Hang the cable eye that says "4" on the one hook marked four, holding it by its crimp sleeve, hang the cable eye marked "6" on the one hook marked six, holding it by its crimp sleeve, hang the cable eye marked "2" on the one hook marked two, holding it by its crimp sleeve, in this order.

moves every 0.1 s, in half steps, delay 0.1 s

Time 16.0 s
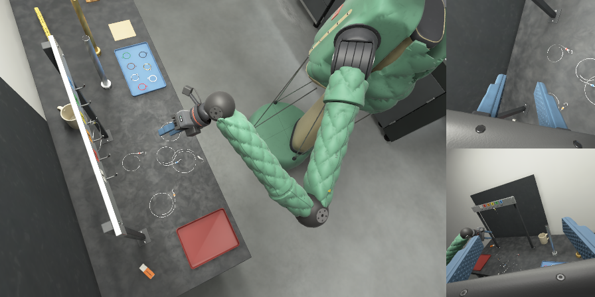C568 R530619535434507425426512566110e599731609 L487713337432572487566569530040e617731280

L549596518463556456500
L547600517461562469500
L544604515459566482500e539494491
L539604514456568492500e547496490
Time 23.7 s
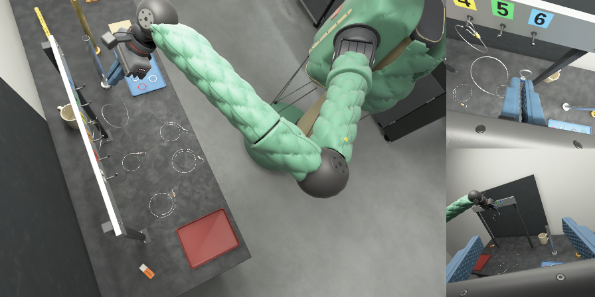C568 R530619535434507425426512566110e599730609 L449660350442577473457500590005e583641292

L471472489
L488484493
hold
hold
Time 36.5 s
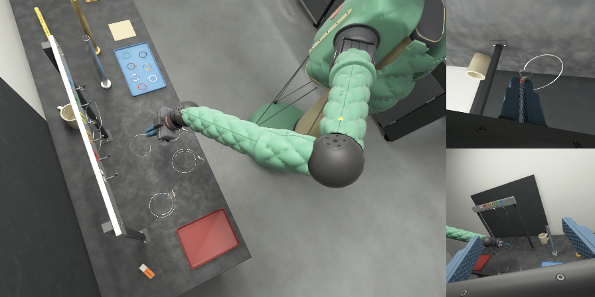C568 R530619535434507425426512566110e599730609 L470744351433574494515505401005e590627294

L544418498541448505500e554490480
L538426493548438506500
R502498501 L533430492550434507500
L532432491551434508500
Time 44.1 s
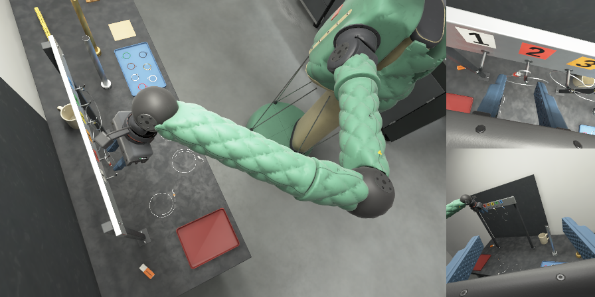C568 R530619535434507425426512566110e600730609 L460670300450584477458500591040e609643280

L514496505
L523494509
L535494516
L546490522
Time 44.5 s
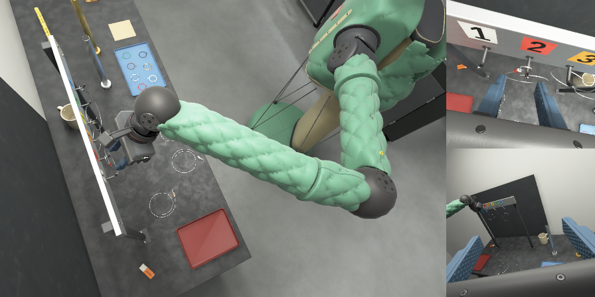C568 R530619535434507425426512566110e600730609 L462670302450584477458500591040e612642279

L562486531
L576482538
L582478540
L580474539
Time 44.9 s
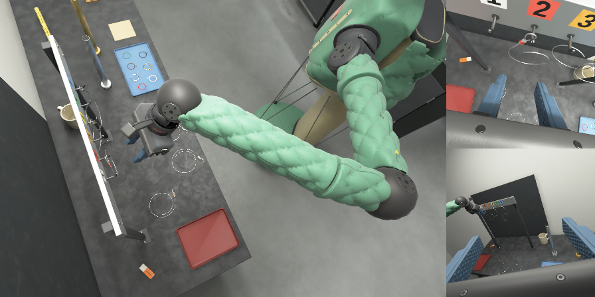C568 R530618535434507425426512566110e600730610 L473668307450583477458500591040e620638279

L570474534
L557476527
L542482521
L529486514
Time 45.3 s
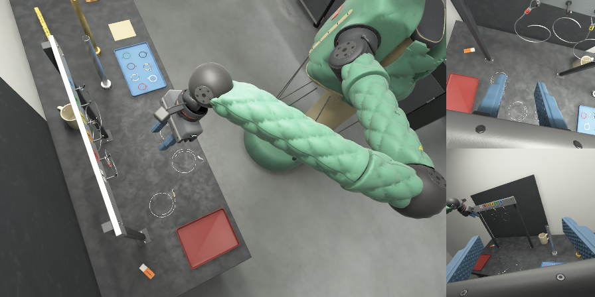C568 R530618535434507425426512566110e599730609 L488663314450583477458500591040e633632279

hold
L508492503
hold
hold
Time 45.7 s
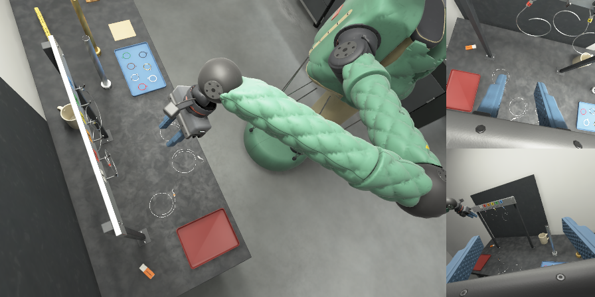C568 R530619535434507425426512566110e599730609 L490662315450584477458500591040e634631279

L506496502
hold
hold
hold
hold
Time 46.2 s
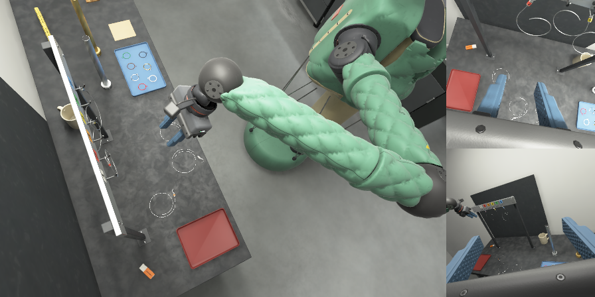C568 R530618535434507425426512566110e599730609 L491662315450584477458500591040e635631279

hold
hold
hold
hold
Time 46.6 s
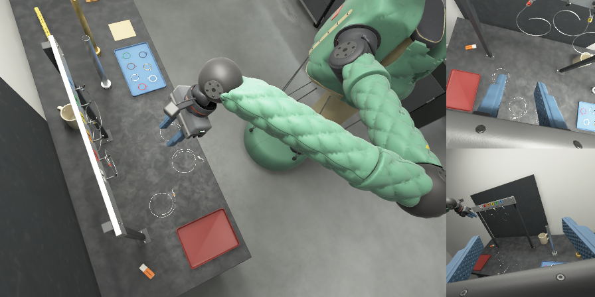C568 R530619535434507425426512566110e599730609 L490662315450584477458500591040e635631279

hold
hold
hold
hold
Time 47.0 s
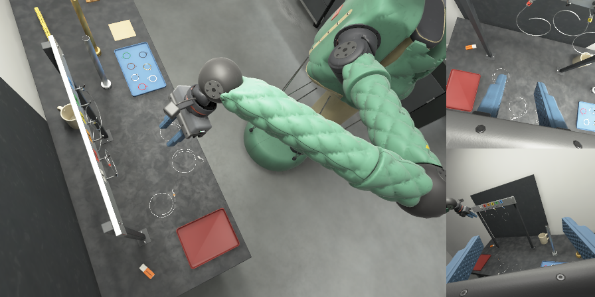C568 R530619535434507425426512566110e599730609 L490662315450584477458500591040e635631279

done
